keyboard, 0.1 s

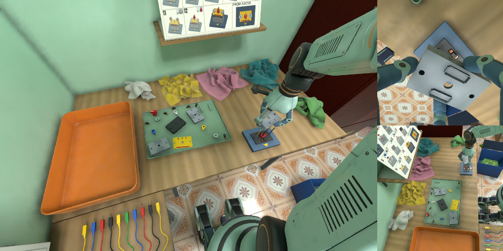R 304 470 350, -2 100 2, 85 1 53, 62, tips 0 -38 146, 34 20 146, -35 20 146. Base. Camera 633, 0 83 56, 100 0 0

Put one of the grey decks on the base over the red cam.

> d10 r5 s5 e4 x15
